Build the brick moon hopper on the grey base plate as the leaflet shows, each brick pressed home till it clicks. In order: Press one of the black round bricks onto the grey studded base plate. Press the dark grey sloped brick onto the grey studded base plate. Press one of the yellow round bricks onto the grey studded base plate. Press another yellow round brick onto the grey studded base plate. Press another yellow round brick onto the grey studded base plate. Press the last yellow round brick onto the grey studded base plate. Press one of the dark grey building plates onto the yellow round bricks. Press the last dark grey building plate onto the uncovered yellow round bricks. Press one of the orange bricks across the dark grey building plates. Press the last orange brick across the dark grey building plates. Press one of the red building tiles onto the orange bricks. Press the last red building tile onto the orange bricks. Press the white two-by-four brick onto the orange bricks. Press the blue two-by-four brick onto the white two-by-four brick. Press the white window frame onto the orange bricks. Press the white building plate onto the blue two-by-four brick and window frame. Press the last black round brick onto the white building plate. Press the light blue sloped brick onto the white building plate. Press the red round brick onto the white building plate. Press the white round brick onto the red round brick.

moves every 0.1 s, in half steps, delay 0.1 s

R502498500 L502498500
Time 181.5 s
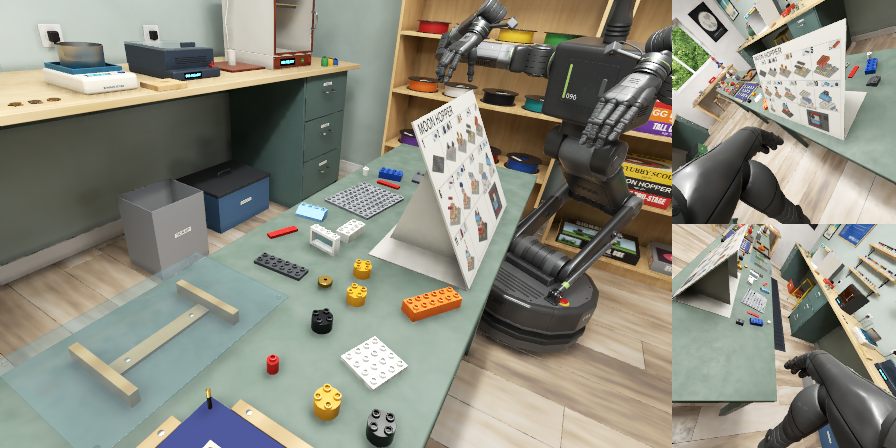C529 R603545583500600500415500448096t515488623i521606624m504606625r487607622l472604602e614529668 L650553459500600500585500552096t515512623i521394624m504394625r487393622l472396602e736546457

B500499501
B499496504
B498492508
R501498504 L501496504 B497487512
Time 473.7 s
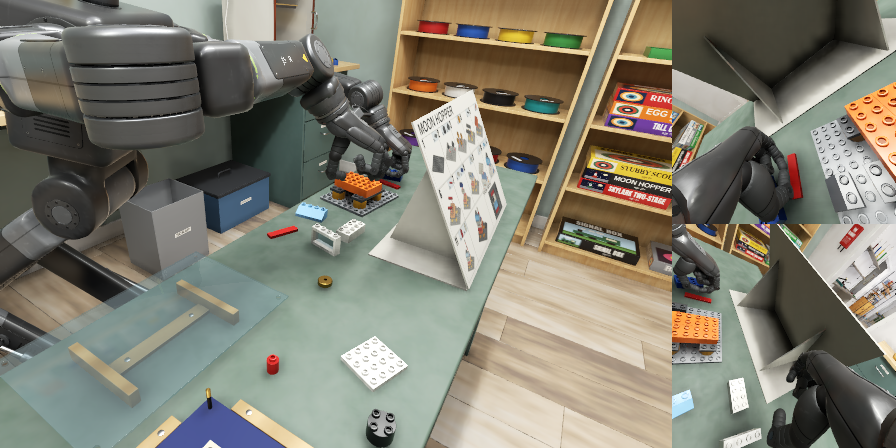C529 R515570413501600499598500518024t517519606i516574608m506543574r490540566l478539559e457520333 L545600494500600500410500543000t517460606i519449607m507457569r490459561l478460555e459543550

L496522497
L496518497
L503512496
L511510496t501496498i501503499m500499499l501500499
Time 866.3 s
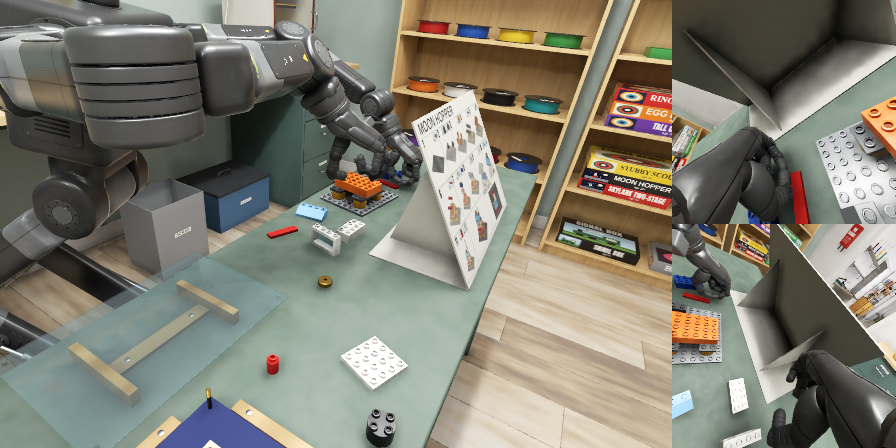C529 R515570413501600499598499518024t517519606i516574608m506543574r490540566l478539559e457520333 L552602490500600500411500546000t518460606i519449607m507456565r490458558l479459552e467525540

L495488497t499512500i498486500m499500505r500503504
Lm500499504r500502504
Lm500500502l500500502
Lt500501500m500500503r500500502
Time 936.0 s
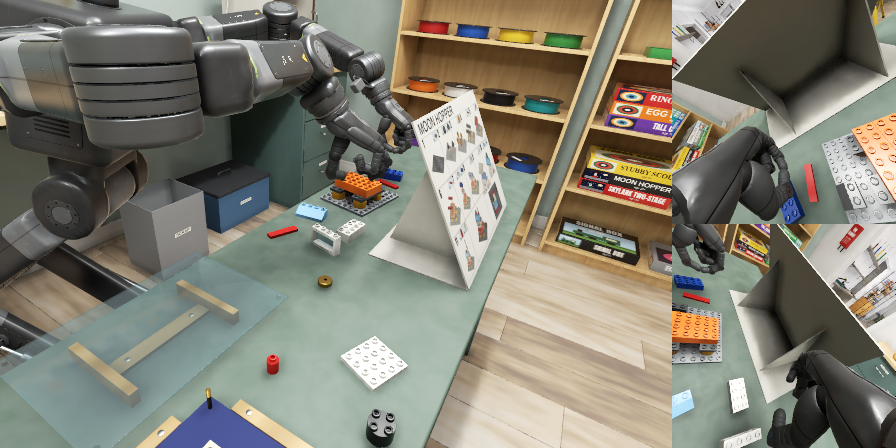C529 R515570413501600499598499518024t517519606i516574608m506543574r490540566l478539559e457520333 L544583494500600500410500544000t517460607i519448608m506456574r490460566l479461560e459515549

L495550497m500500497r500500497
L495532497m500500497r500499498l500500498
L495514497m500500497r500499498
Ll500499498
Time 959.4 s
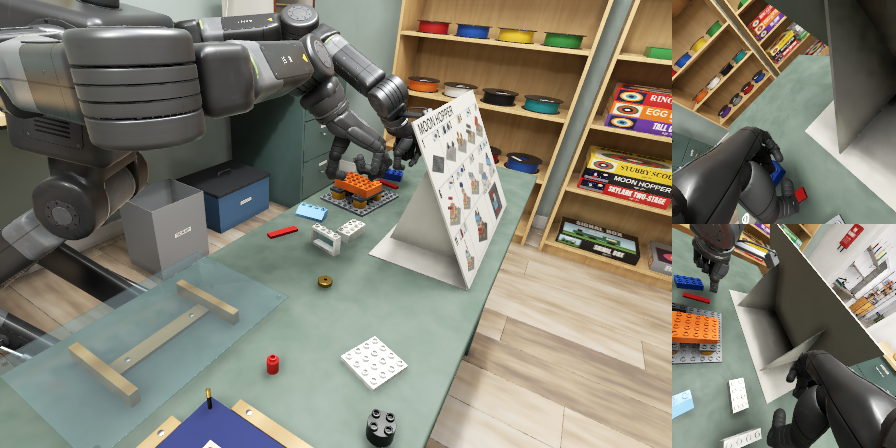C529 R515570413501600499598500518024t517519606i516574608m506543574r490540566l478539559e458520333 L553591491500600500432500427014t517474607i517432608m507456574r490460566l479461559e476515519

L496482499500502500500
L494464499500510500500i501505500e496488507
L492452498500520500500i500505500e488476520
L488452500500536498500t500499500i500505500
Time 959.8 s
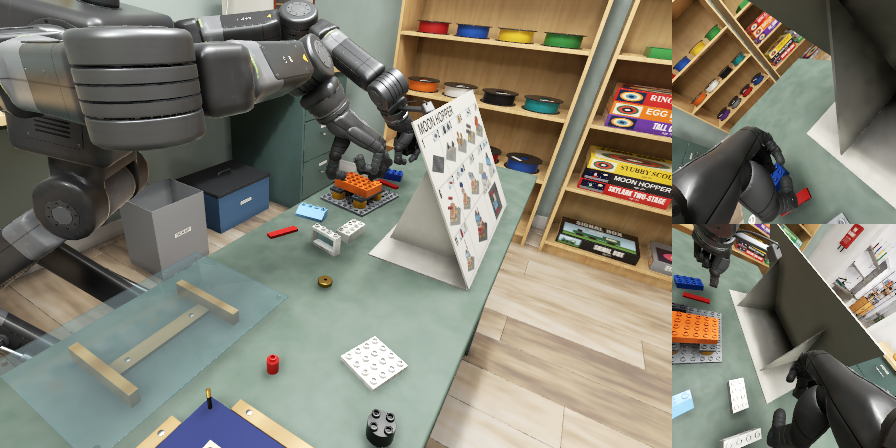C529 R515570413501600499598500518024t517519606i516574608m506543574r490540566l478539559e458520333 L553587491500600500429500430007t517469607i518438608m507456574r490460566l479461559e475513520

L483468503500550500500t500498500i500505500
L481484504500562500500t500497500i501505500
L481496504500566500500t500496500i501505500e471504564
L479500502500566500500i501505500
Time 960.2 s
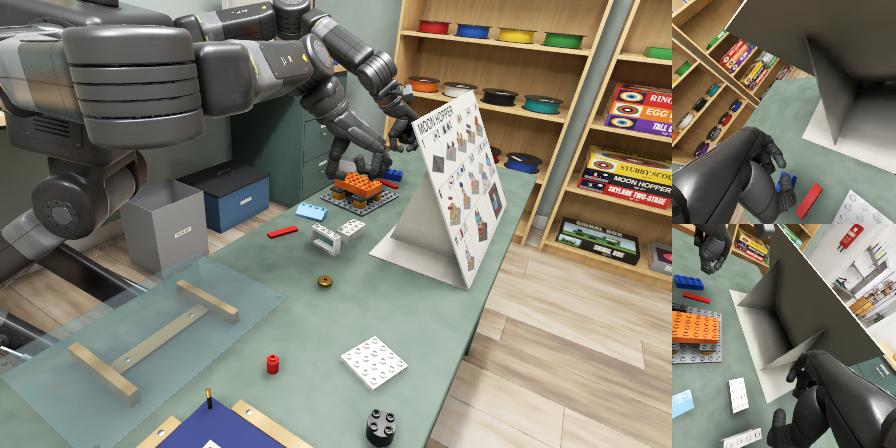C529 R515570413501600499598500518024t517519606i516574608m506543574r490540566l478539559e458520333 L550581492500600500408500460001t517466607i519444608m507456574r490460566l479461559e470508530

L479500502500568500500t500497499i500505499
L479498502500568500500t500497499
L479502502500568500500t500497500
L481502502498566500500t500496500e483528535
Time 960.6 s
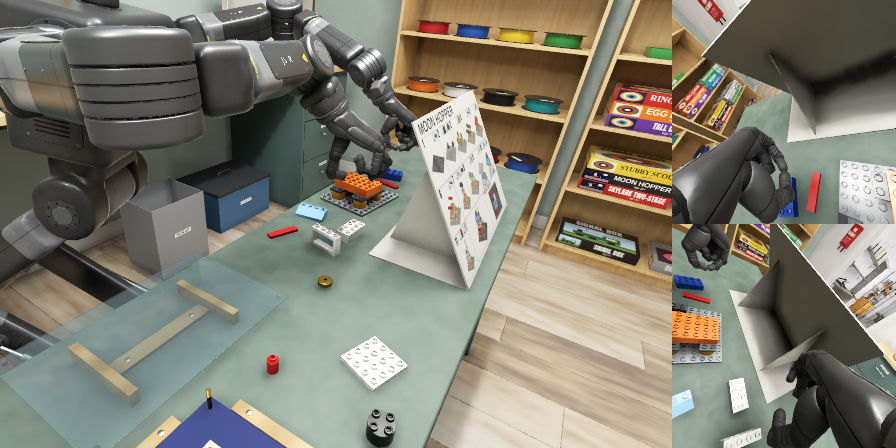C529 R515570413501600499598499518024t517519606i516574608m506543574r490540566l478539559e458520333 L547580493500600500400500506000t518463606i519449608m507456574r490460566l479461559e463509542

L481504502498560500500t500496500e486528528
L485514501500546500500t500498500
L486528499500534500500t500498498i500503498m500500499r500500499l500500499
L490548498500520500500m500500497r500500497l501499498
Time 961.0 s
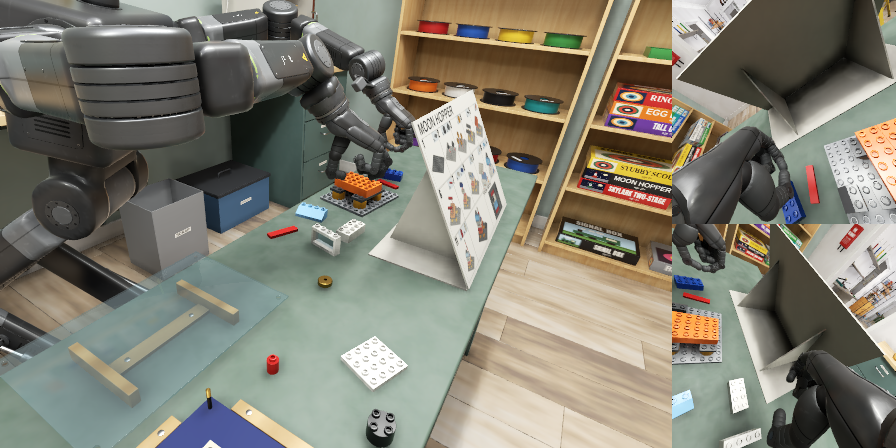C529 R515570413501600499598499518024t517519606i516574608m506543574r490540566l478539559e458520333 L544582494500600500409500542000t517460607i519448608m507456574r490460566l479461559e459513549

L494558499l501500497
L495552497m500500497r500500497l501500498
L495532497i500502499m500500497r499499498l500499498
L495514497
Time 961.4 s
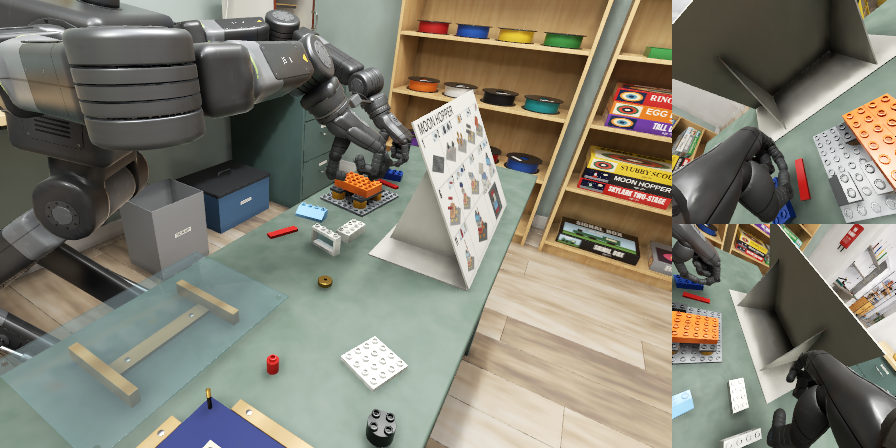C529 R515570413501600499598500518024t517519606i516574608m506543574r490540566l478539559e458520333 L544592494500600499412500547000t517461606i519449607m507456571r491460562l479461556e460519549

Lr500499499
hold
L496500497r500500499
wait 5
L495514497
L496528497
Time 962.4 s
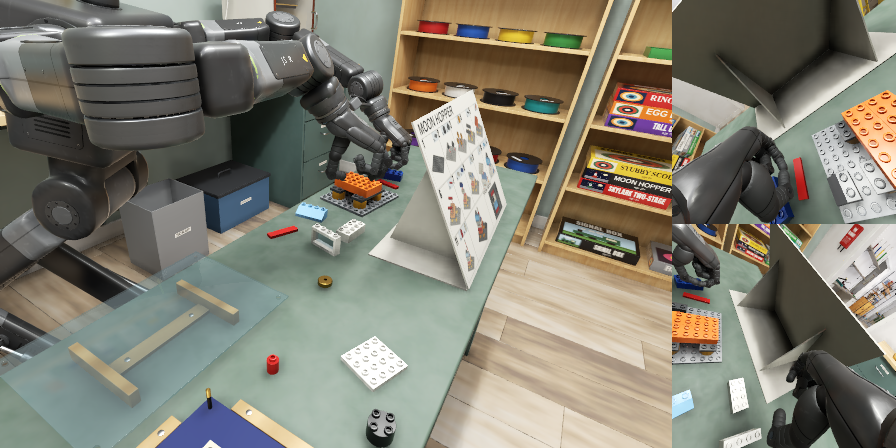C529 R515570413501600499598500518024t517519606i516574608m506543574r490540566l478539559e458520333 L544593494500600499412500547000t517461606i519449607m507456569r490459561l479460555e461520549

L496540497e513524488
L496542497m500500499e513522486
L495536495
L493528496
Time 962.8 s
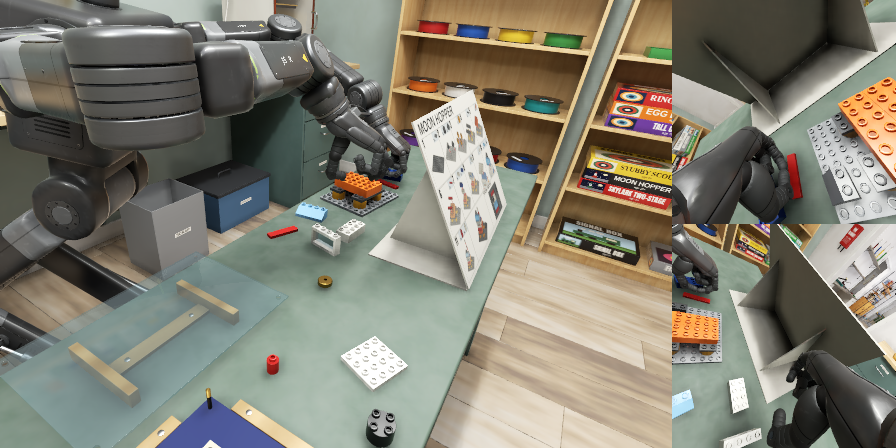C529 R515570413501600499598500518024t517519606i516574608m506543574r490540566l478539559e458520333 L544600494500600499412500547000t517461606i519449607m507456569r490459561l479460555e462522548

L495524497t500499499
L496520497i500501499
L501510494
L508510489t501496499i501502500l500500499
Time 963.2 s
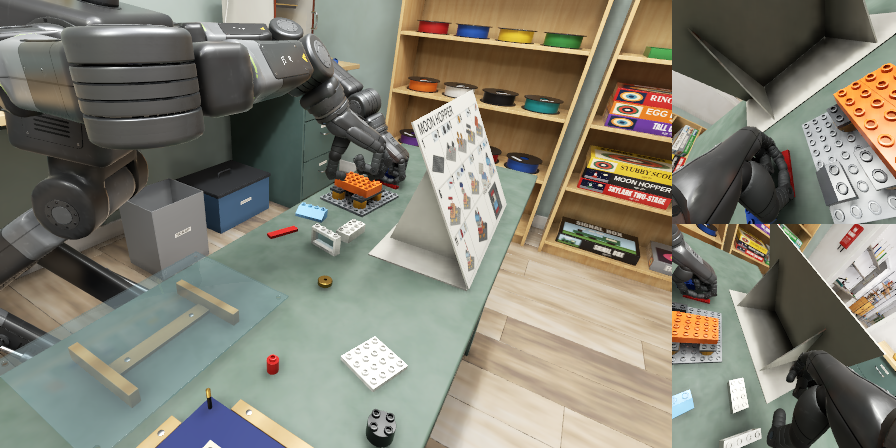C529 R515570413501600499598499518024t517519606i516574608m506543574r490540566l478539559e457520333 L544604494500600499412501547000t517461606i520450606m507456568r490459561l479460555e463524547

L524510482m500500498r500499498l500500498
L533508478i500502500
L528508481i500502500m500500498r500499498l500499498
L517510487m500499498
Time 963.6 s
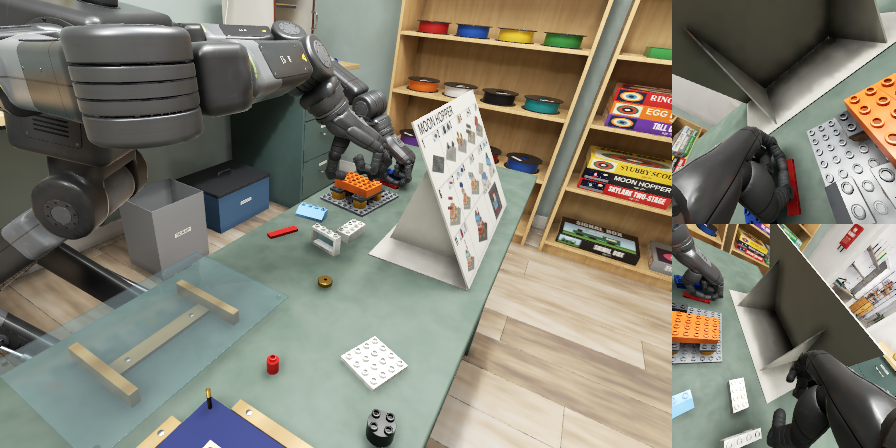C529 R515570413501600499598499518024t517519606i516574608m506543574r490540566l478539559e458520333 L549604491500600499412501547000t517461605i520451606m507456566r490458559l478460554e466526543

L505508493r500500499
L497506495
L495496497
L493484496
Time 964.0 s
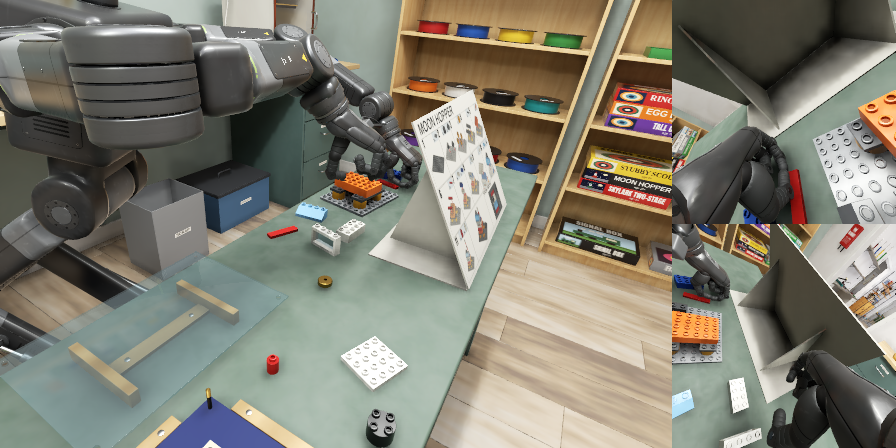C529 R515570413501600499598500518024t517519606i516574608m506543574r490540566l478539559e458520333 L552604490500600499412500547000t517461605i520450607m507455565r490458558l478459553e467528540

L495468497t500500499i499498500m500501502r500500501l501501501
L495456497t500507501i498490501m499501506r500502503l500500503
L495470497t500511501i498484500m499502508r500502506l500501504e503492496
Lt500511501i498486500m500502505r500500504e505500493
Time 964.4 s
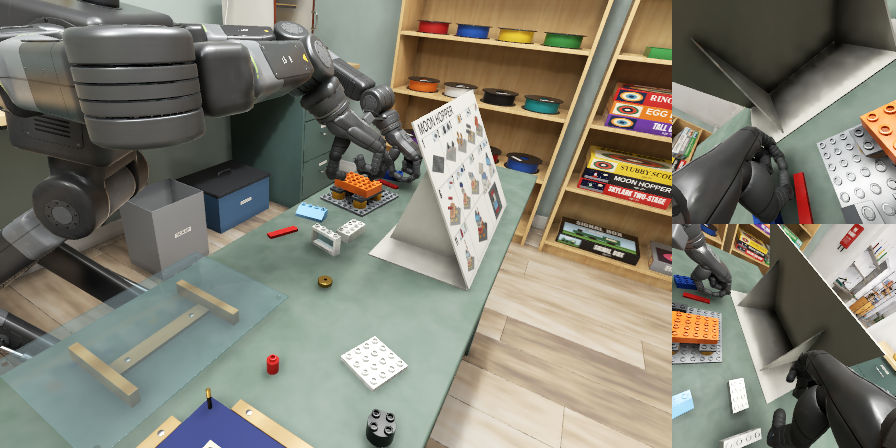C529 R515570413501600499598500518024t517519606i516574608m506543574r490540566l478539559e457520333 L552599490500600499412500547000t517462606i519447608m507456567r490459559l478459554e467525541

Lt500507500m500501503r500500504l500500503
L496498497m500499502l500500502
L495498497r500500502
L495494497
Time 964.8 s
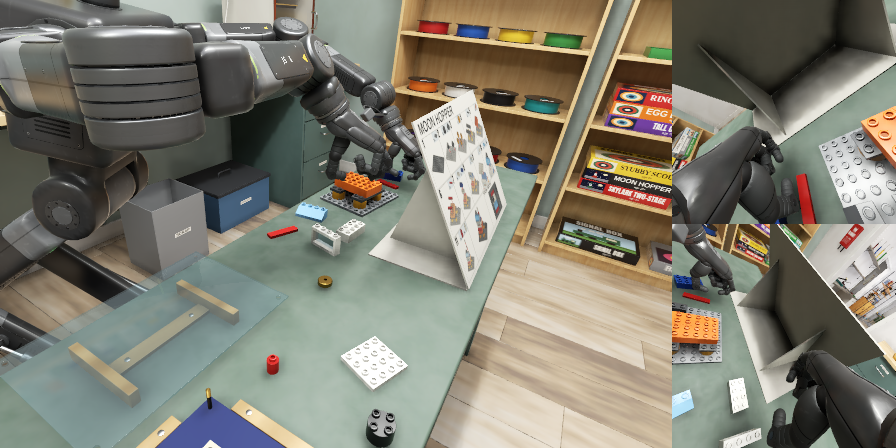C529 R515570413501600499598500518024t517519606i516574608m506543574r490540566l478539559e458520333 L552598490500600499412500547013t517473607i517433608m506457573r490460565l478460558e467523541

L495490497r500500501l501501501
L496476497500494500500
L495458497500486500500
L495450497502472500500
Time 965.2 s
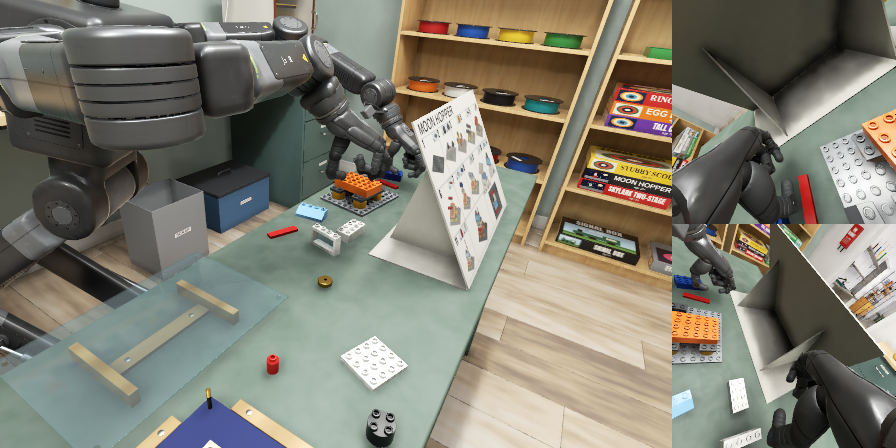C529 R515570413501600499598500518024t517519606i516574608m506543574r490540566l478539559e458520333 L552595490500600499411500546014t517473607i517433608m506457574r490460566l479461559e466522541

L495460497502456500500
L495476495502442500500
L495492497500436500500
L495498497500434500500
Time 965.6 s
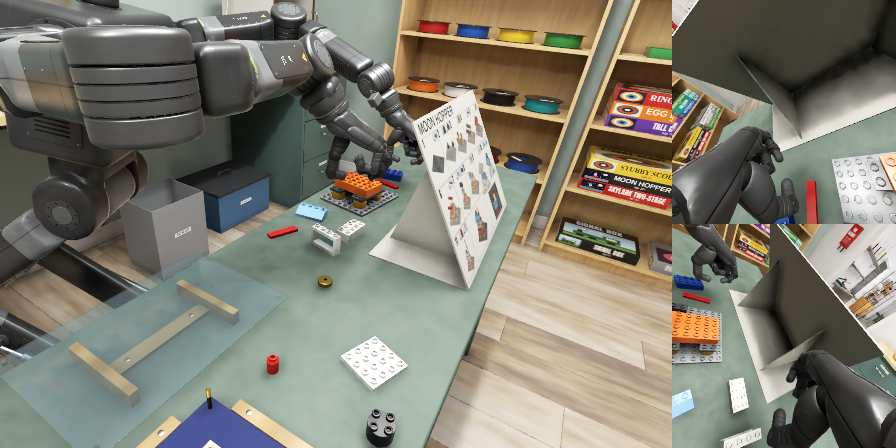C529 R515570413501600499598499518024t517519606i516574608m506543574r490540566l478539559e458520333 L552587490500600500402500520014t517473607i517433608m506457574r490460566l479461559e466514539

L494502499500432500500
L495500497500430500500e525512458
L495502497500430500500
L495502497500434500500
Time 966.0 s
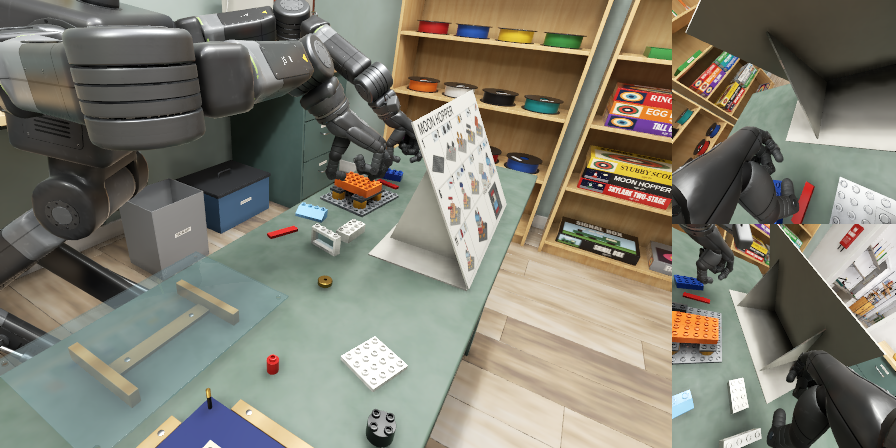C529 R515570413501600499598500518024t517519606i516574608m506543574r490540566l478539559e458520333 L551587490500600500404500474014t517473607i517433608m506457574r490460566l479461559e469512533

L496500497502436500500
L496500497502444500500
L495504497502458500500
L494510499500476500500
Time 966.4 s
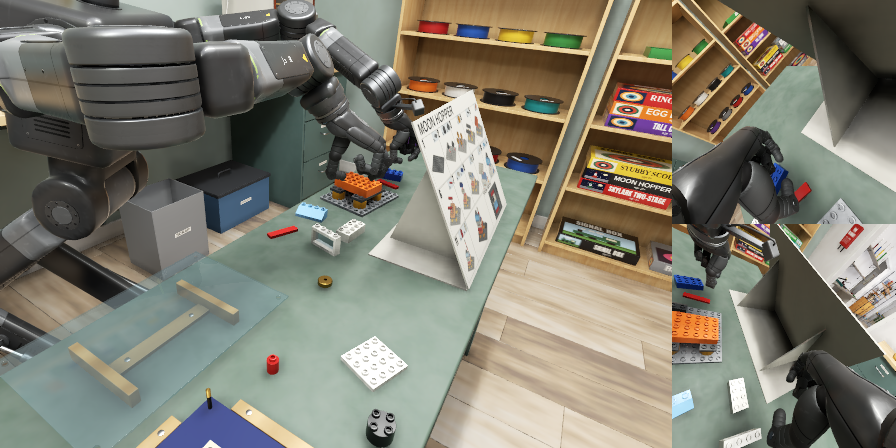C529 R515570413501600499598500518024t517519606i516574608m506543574r490540566l478539559e458520333 L551587490500600500424500435014t517473607i517433608m506457574r490460566l479461559e474513523

L496516499500488500500e507516483
L498520500e507516487
L498516498
L496512497
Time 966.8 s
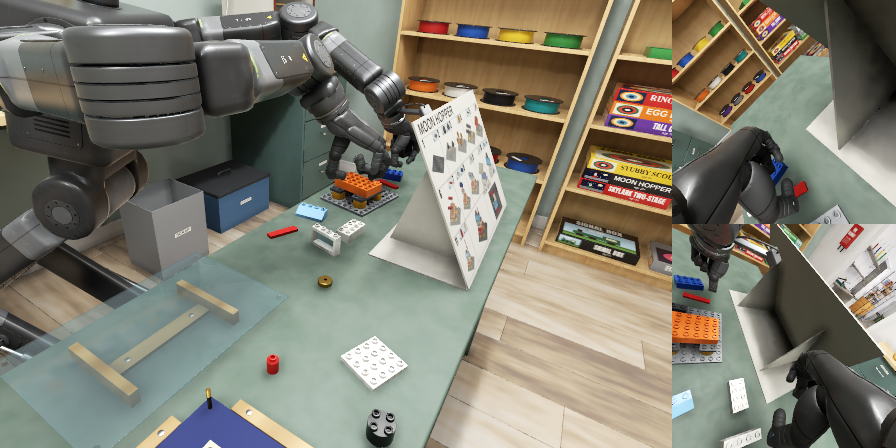C529 R515570413501600499598499518024t517519606i516574608m506543574r490540566l478539559e458520333 L551590490500600500432500426014t517473607i517433608m506457574r490460566l479461559e475514520

hold
hold
hold
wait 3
L496492499t500495500i500505500
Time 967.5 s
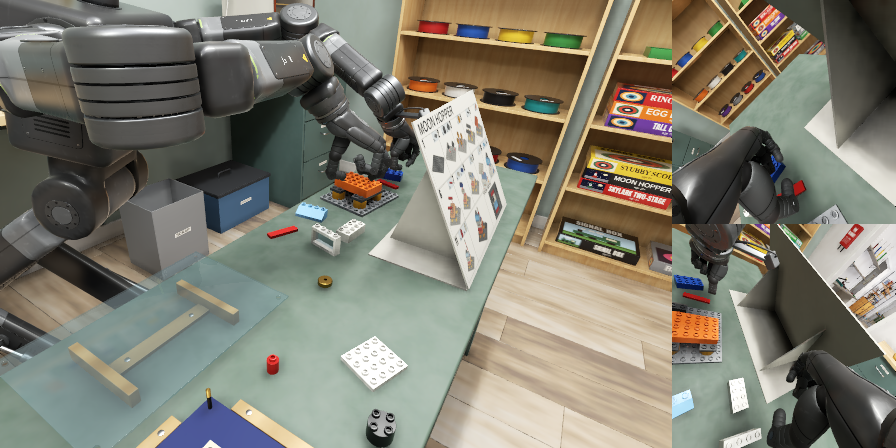C529 R515570413501600499598500518024t517519606i516574608m506543574r490540566l478539559e458520333 L551591490500600500432500427014t517473607i517433608m506457574r490460566l479461559e475515519

L496482499500502500500
L494464499500510500500i501505500
L492452498500520500500t500498500i501505500
L489456502500536500500i501505500
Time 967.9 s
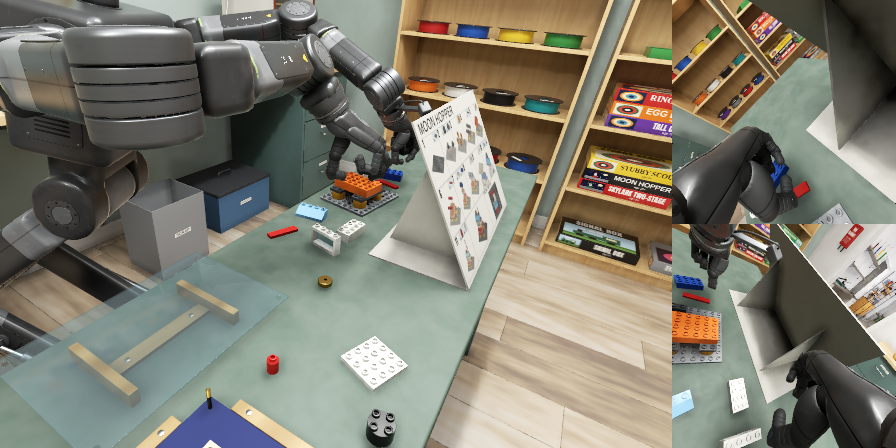C529 R515570413501600499598500518024t517519606i516574608m506543574r490540566l478539559e458520333 L550586490500600500429500430006t518469607i518438608m506457574r490460566l479461559e475513521

L487470504500552500500t500498500i500505500e477488553
L487486506500562500500t500497500i500505500e474498560
L485494505500566500500t500497500i500505500e472502560
L485500505500568500500t500497500i501505500
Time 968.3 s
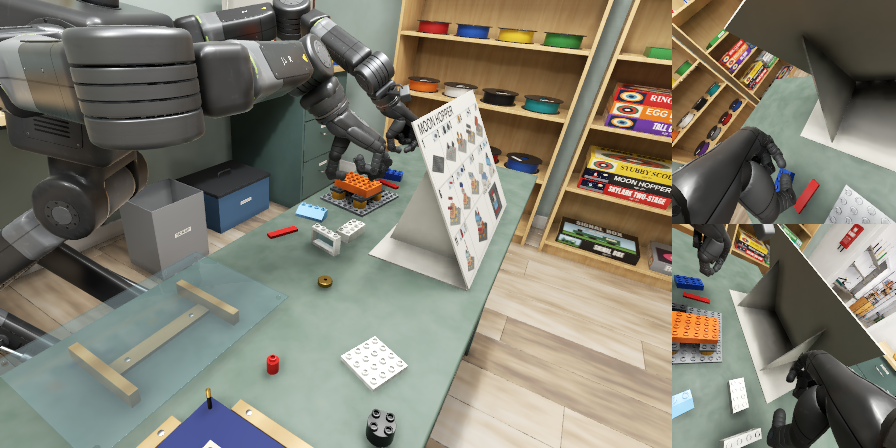C529 R515570413501600499598499518024t517519606i516574608m506543574r490540566l478539559e458520333 L549581491500600500409500459001t517466607i518444608m506457574r490460566l479461559e470509531

L483502505500568500500t500497500i501505500
L483502505498568500500t500497500
L483500505498568500500t500497500
L483500505500566500500t500496499e481524535
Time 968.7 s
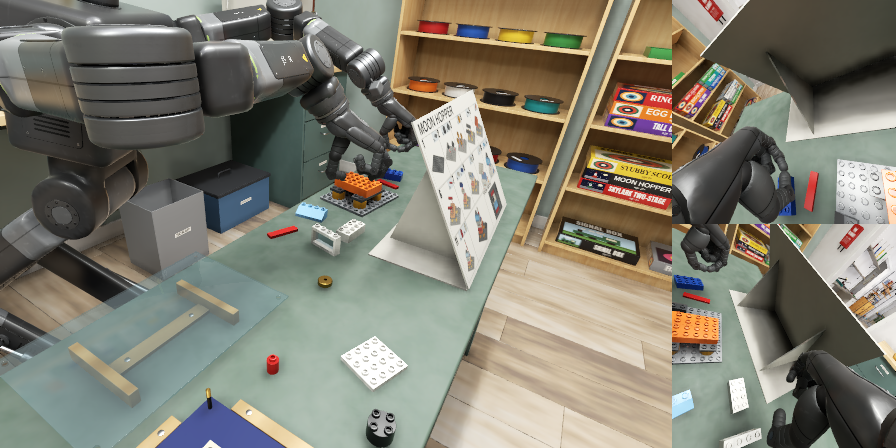C529 R515570413501600499598500518024t517519606i516574608m506543574r490540566l478539559e457520333 L546581492500600500400500505000t518463607i520449608m506457574r490460566l479461559e463510542

L485502505500562498500t500495499e487526526
L487512502500548498500t500499499i500501499
L489528502500532500500t500498499i500503498m500500499r500500499l500500499
L492550498500518502500m500500497r500500497l500500498
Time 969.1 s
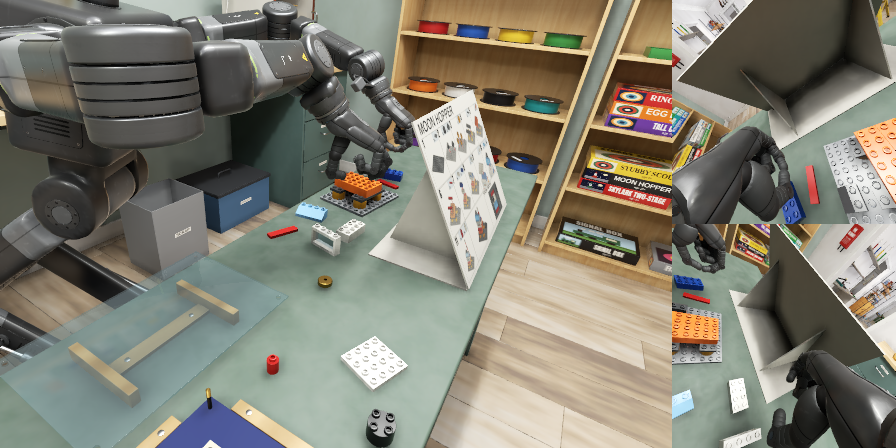C529 R515570413501600499598499518024t517519606i516574608m506543574r490540566l478539559e457520333 L544582494501600500409501542000t517461607i519448608m506457574r490460566l479461559e459514549

L496558497m500500497l500500497
L495550497t501498499m500500497r500500497
L495532497m500500497r500499498l500499498
L495514497r500499498
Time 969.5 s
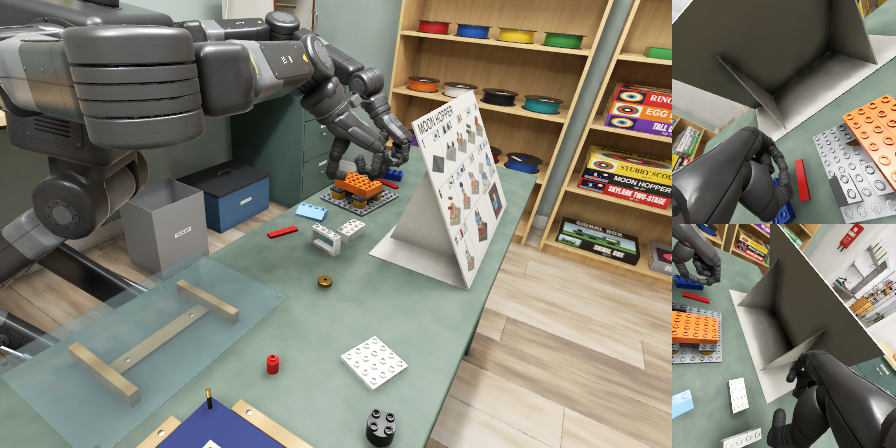C529 R515570413501600499598500518024t517519606i516574608m506543574r490540566l478539559e457520333 L544592494500600499412500547000t517461607i519449608m506456570r490460562l479461556e460520549

hold
hold
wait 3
L496514499
L496528499
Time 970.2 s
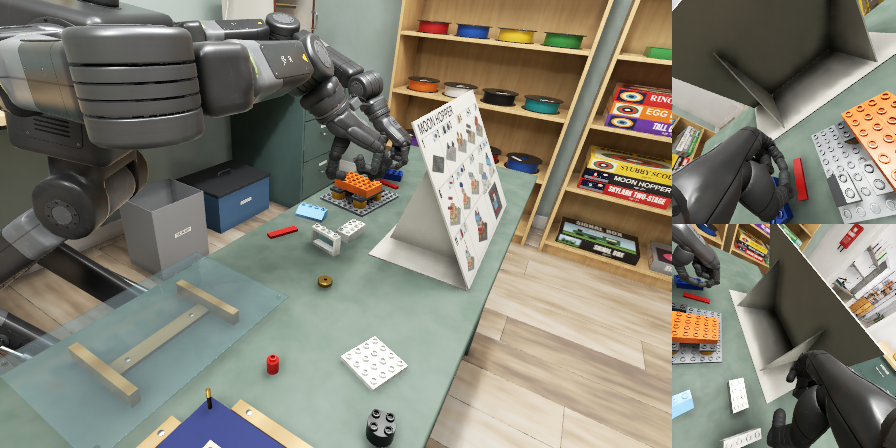C529 R515570413501600499598500518024t517519606i516574608m506543574r490540566l478539559e457520333 L543593494500600499412500547000t518461607i519449608m506456569r490459561l478460555e460521549

L496542499e510522490
L496542497i500501499
L495536497
L493528496t500499499
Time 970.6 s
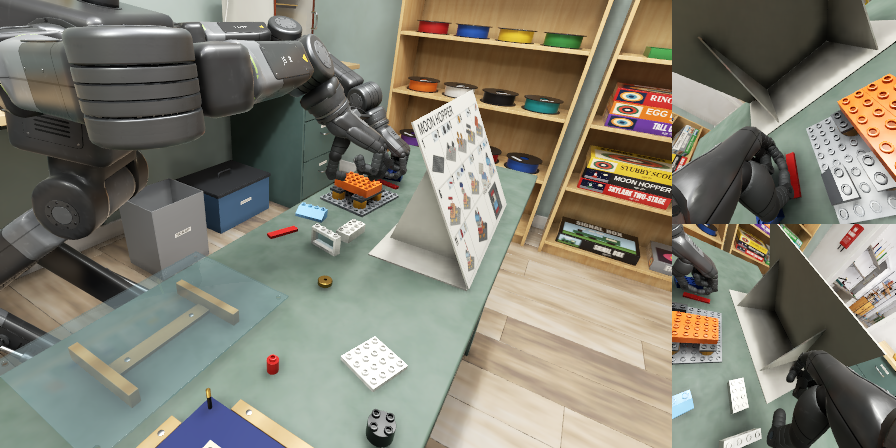C529 R515570413501600499598500518024t517519606i516574608m506543574r490540566l478539559e458520333 L544601494500600499412500547000t518461607i519449608m506456569r490459561l478460555e462523548

L495522497
L497518495
L501512494
L508510489t501496498i501502499m500500499r499500499l500500499
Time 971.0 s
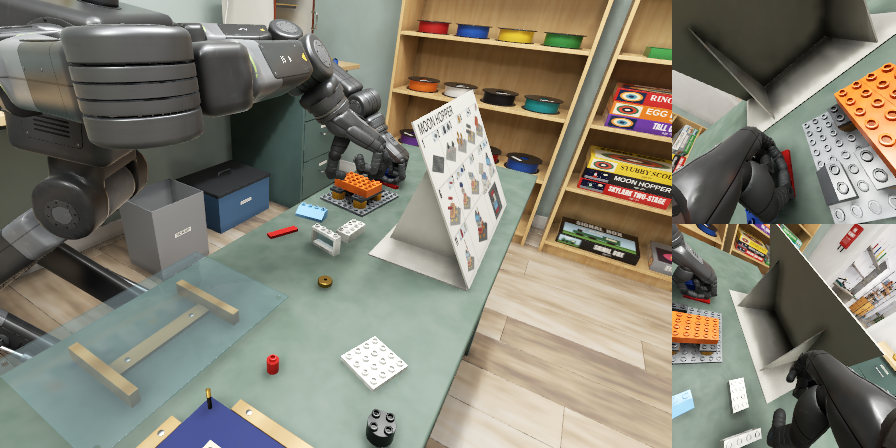C529 R515570413501600499598499518024t517519606i516574608m506543574r490540566l478539559e457520333 L544604494500600499412501547000t517461606i520450606m506456568r490459561l478460555e462525547

L523510484m500499498r499499498l500500498
L533510480i500503500m500500497r500499497
L528510481m500499498l501499498
L517510485t500496499i500502500m500500498
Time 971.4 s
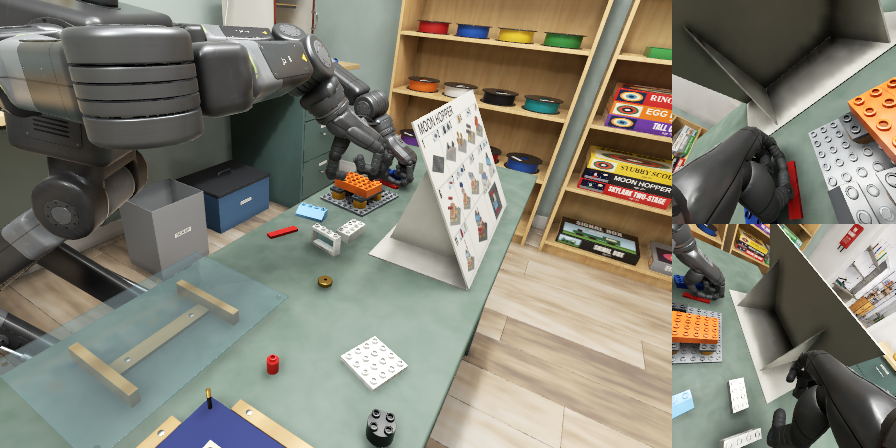C529 R515570413501600499598500518024t517519606i516574608m506543574r490540566l478539559e458520333 L550604491500600499412501547000t518461605i520451606m506456566r490458559l478460553e465527543

L505510493
L497508495m500500499
L495496497r500499499
L495484497
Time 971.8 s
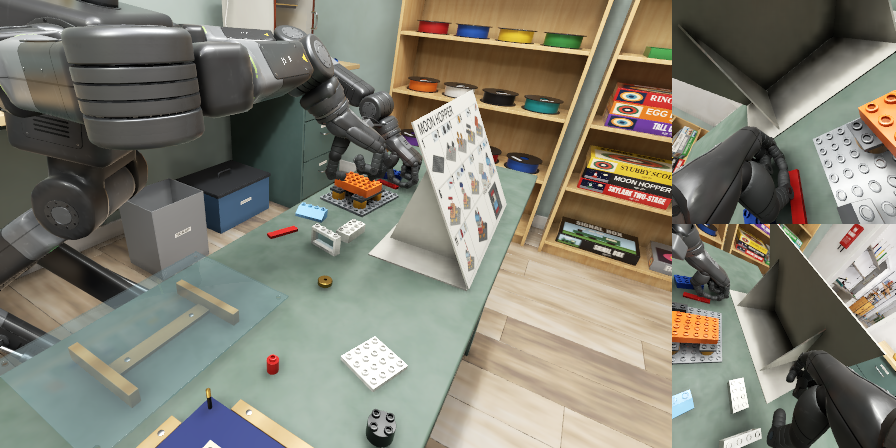C529 R515570413501600499598500518024t517519606i516574608m506543574r490540566l478539559e458520333 L552604490500600499412500547000t517461605i520450607m506456564r490458558l479459552e467528541

L495468497t501500500i499498500m500500502r500500501l500501501
L495458497t500507501i498489501m500500506l500502504e500482498
L495468497t500510501i498484500m500501509r500501505l500501503e500490498
L495486497t499511501i498486501l501502504
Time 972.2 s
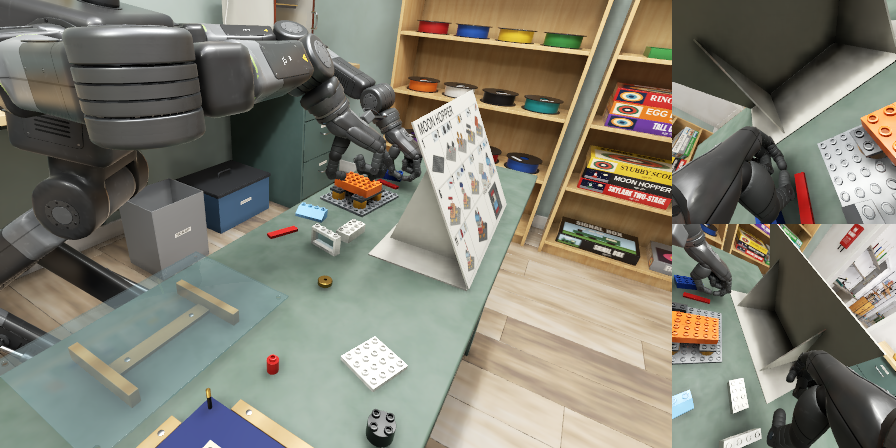C529 R515570413501600499598499518024t517519606i516574608m506543574r490540566l478539559e457520333 L552598490500600499412500547000t518464606i519443608m506456568r490458559l479460555e467525541

Li499492500
Lt500504500r499500502l500501503
Lm500500501r499500502
L495496497
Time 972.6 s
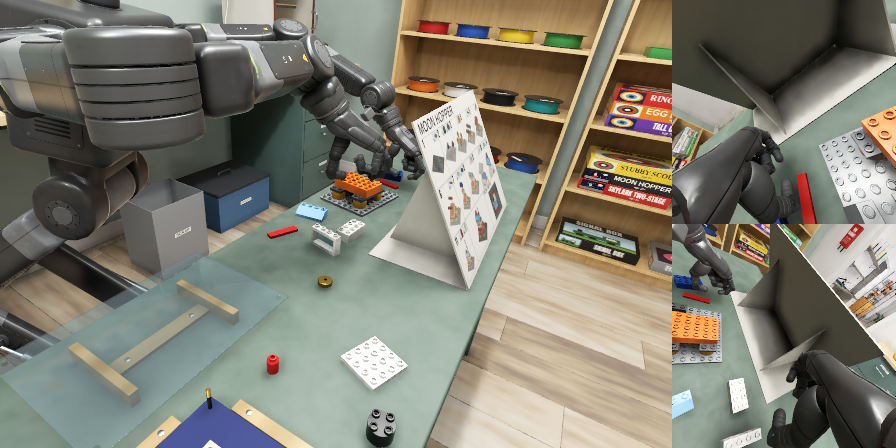C529 R515570413501600499598500518024t517519606i516574608m506543574r490540566l478539559e458520333 L552598490500600499412500547014t517473607i517432608m506457574r490459563l479462558e466524541

L495490497r500500502l500499501
L496474497500494498500r500501501
L496456497500486498500
L495450497502472500500r500501501
